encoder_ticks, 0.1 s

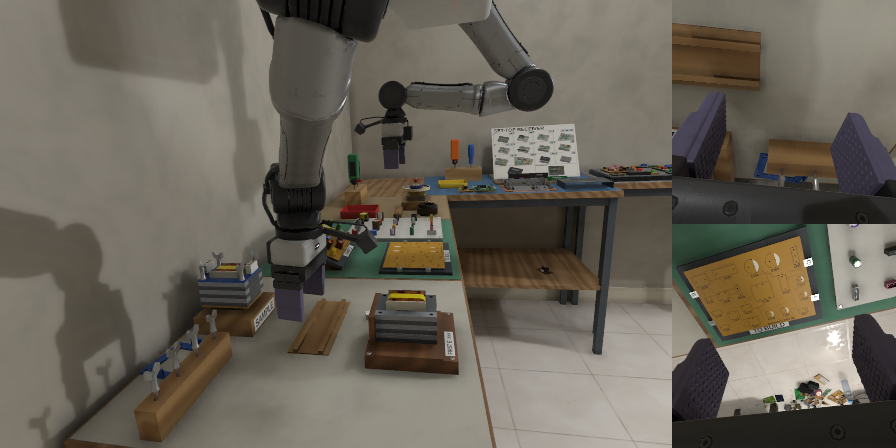R joints -42 9 1 139 7 -97 6, 143 -260 253, 0 0 -100, 1 -100 0, 94. L joints -4 58 -61 109 22 -55 62, 187 327 115, 5 0 -100, -1 100 0, 80. Torso joints 656. Base. Camera -59 857 379, 32 -92 -25, -95 -31 -7
1573,2145,2057,3630,2127,947,2112,94,1997,2711,1359,3291,2297,1427,2752,80,656,0,0,2048

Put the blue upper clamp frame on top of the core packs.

1573,2145,2057,3630,2127,946,2112,94,2063,2705,1366,3241,2373,1435,2672,80,656,0,0,2048
